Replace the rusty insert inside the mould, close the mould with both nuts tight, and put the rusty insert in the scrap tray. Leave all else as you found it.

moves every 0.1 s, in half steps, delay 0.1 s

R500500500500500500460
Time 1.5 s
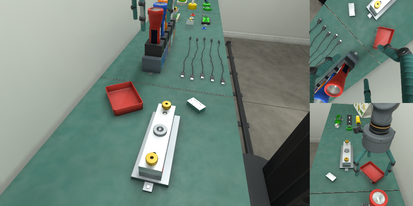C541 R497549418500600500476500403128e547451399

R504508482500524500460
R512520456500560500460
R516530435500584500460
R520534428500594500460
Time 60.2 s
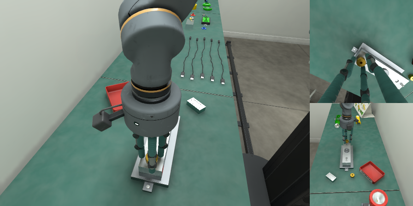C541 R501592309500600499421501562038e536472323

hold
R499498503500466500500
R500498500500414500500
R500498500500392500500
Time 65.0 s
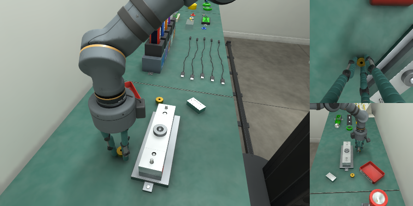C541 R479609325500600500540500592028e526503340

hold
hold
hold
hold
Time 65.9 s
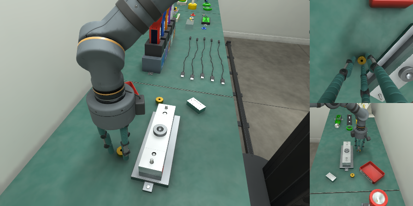C541 R480602325500600500542500591046e527492341

R557422518500550500500
R578432524501554497500
R590444528501554497500
R593460529501552497500
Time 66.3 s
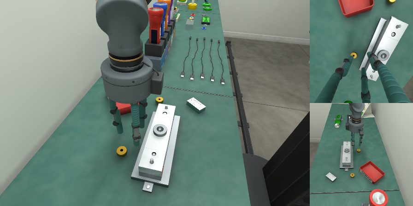C541 R493586329499600500572501569054e533468344

R574486523499538498500
R549508515499522496500
R524516509501512496500
R507512502
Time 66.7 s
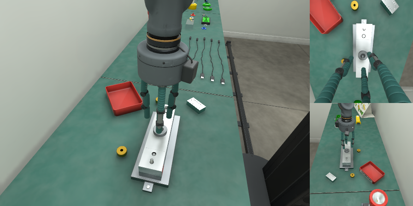C541 R507584334499600499587501549054e537461346

R502506499
hold
R500502500
hold
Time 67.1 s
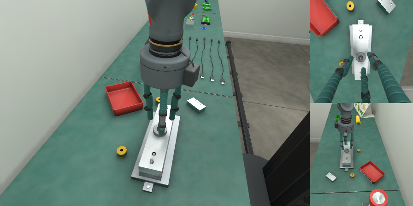C541 R507585334500600500587500548054e537462346

hold
hold
R497520499500500500497
R496540499
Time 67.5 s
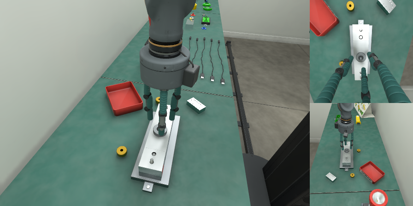C541 R507587334500600500587500549053e536463346

R497544499
R497530499
R500514500
hold
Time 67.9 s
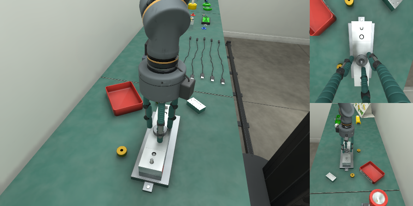C541 R506593334500600500587500549051e534469345

hold
R500502500500500500478
hold
hold
hold
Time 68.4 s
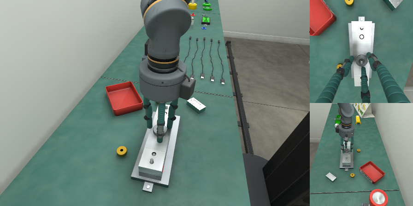C541 R506593334500600500587500549045e534469345

hold
hold
hold
hold
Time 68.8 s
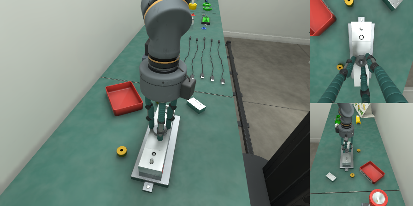C541 R506593334500600500587500549039e534469345

hold
hold
R499484498
R499466498
R497452499
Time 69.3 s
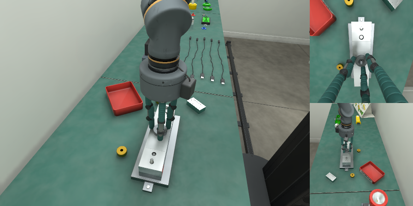C541 R506592334501600500587499548039e535466345

R499444498
R499446498
R503452497
R526464483
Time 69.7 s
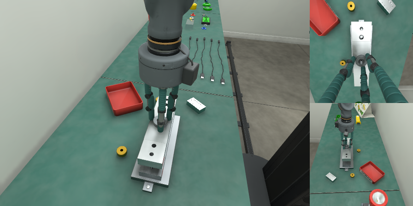C541 R506581334500600500587500549039e539459346

R550480466
R568510453
R573538449
R567564454501498497500
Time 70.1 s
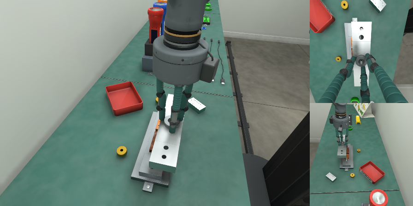C541 R517581326499600500588501548039e543457338

R553574463
R536572477
R521564488
R507542496
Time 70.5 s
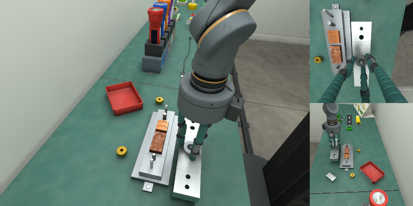C541 R527598319500600500587500549039e541469328

R502520499
R498504501
hold
hold
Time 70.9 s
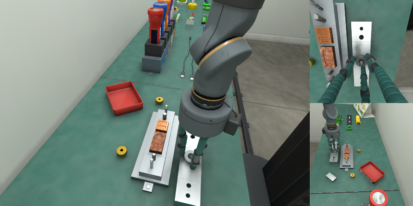C541 R528603318500600500587500549039e540472327

hold
R503500501502502499510
R503502501502502499509
R503500501500500500500
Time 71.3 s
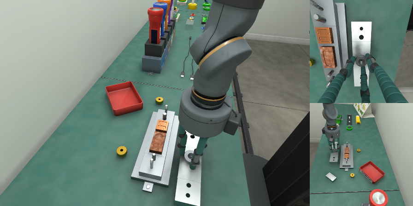C541 R528603318500600500587500549042e540472327

R500500500
hold
hold
R500482500500500500518
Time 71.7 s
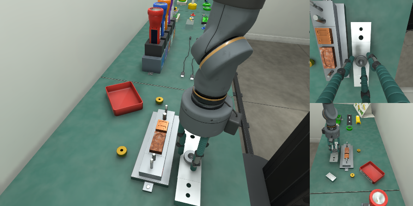C541 R528603318500600500587500549048e540472327

R494460502500506500500
R472442512502532499500
R445436523502560499500
R416442533500576500500
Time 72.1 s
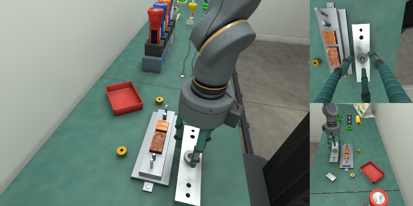C541 R524593320500600500594500534066e541463333

R401456538500580500500
R412476534500566500500
R437492526500544500500
R468502511501522502500
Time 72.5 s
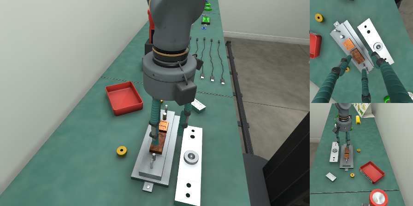C541 R505585328501600500598499483066e536464341

R491506503
R499506498
hold
hold
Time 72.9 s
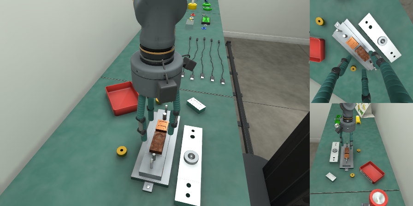C541 R503586328500600500597500477066e535465341

hold
R501532502500500500496
R501562502
R500566500
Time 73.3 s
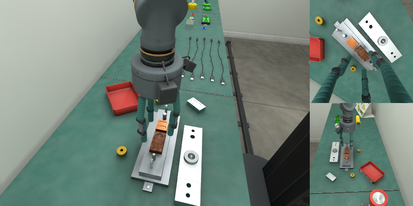C541 R503591329500600500597500477064e533470341

R499548498
R502524499
hold
hold
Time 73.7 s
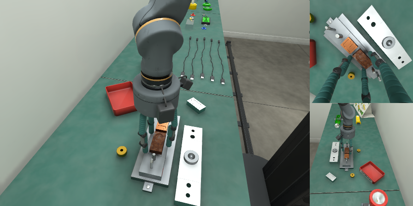C541 R503599328500600500597500477062e531475340

R498500501500500500478
hold
hold
hold
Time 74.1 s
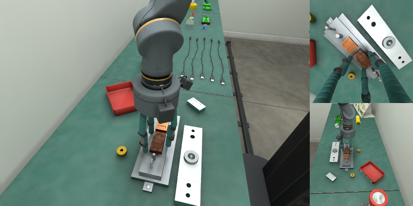C541 R503599328500600500597500477054e531475340

hold
hold
hold
hold
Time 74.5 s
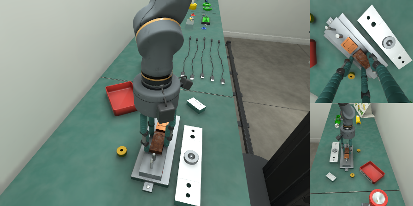C541 R503599328500600500597500477050e531475340

hold
hold
R500484500
R500464500500498500500
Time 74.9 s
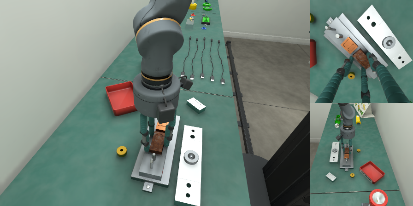C541 R503598328500600500597500477049e531474340

R500436500500490500500
R494420506500482500500
R460436531499474498500
R423466560499468498500
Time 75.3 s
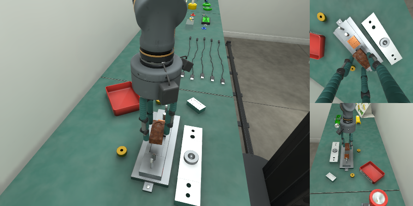C541 R500584331500600500599500489049e534465344

R400490579499468498500
R400506579501468502500
R432548553499468503500
R466590524499470504500
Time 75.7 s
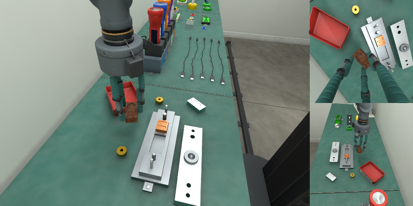C541 R481587346502600499599498514049e527479355

R487604506501476504500
R496588499501482502500
R499556498501488502500
R502526499
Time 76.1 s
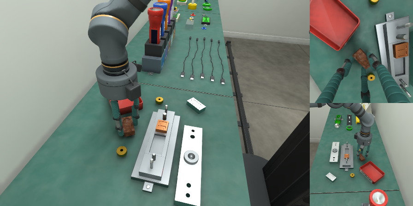C541 R479606347501600500596499527049e524495355

R501508497
hold
hold
R502504499500500500510
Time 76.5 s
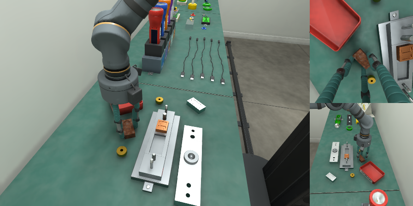C541 R479607347500600500596500528049e524495355

R502504499499500498509
hold
hold
hold
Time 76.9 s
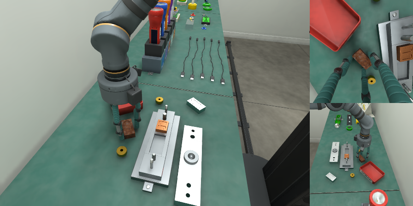C541 R479607347501600500596499528058e524496355

hold
R500484500500500500510
R502464499
R513440506500496500500
R531426515500490500500
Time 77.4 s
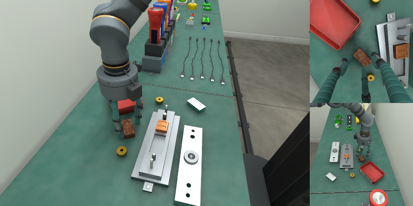C541 R480600347500600500596500529068e525488355

R558430527500486500500
R583444537500484500500
R598462545499484498500
R603478547499484498500
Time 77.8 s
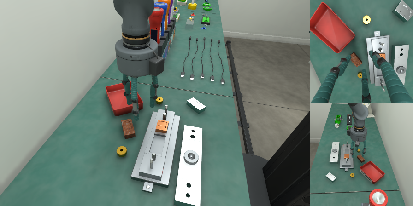C541 R496588355499600500592501540068e532467361

R604492549501484497500
R605500548501486496500
R605508548501486496500
R604514549499484498500
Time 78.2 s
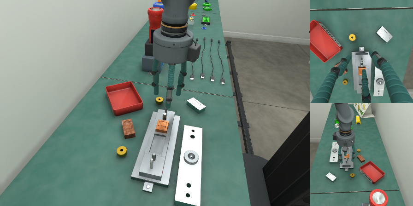C541 R519587365499600500587501550068e538458369

R598522546499484498500
R593528542501486497500
R572530530501490497500e501524521
R545530520499494498500
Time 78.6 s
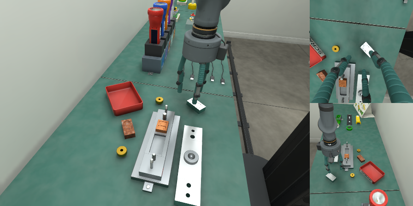C541 R537593374499600500581501558068e540460374

R525522511
R508514504
hold
R500502500
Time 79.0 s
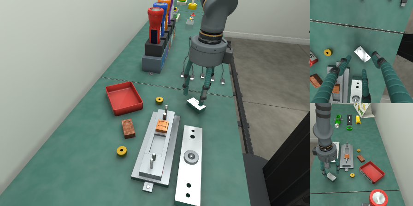C541 R541596375500600500581500559068e539463376

hold
hold
R498528501500502500497
R496552501
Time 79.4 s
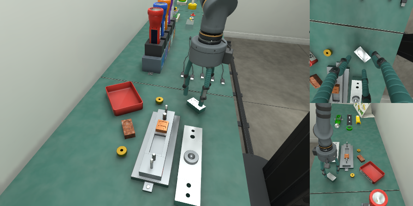C541 R540598375500600500581500559068e537466376

R498552501500502500500
R498538501
R500520500
hold
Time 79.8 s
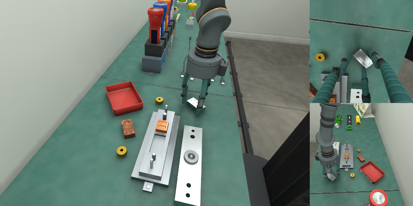C541 R540607376500600500581500558065e534475375

hold
R500500500500500500475
hold
hold
hold
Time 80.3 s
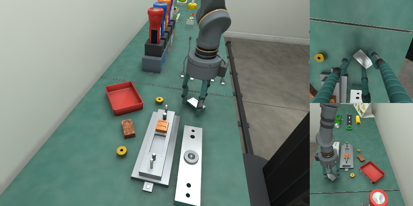C541 R540607376500600500581500558056e534475375

hold
hold
hold
hold
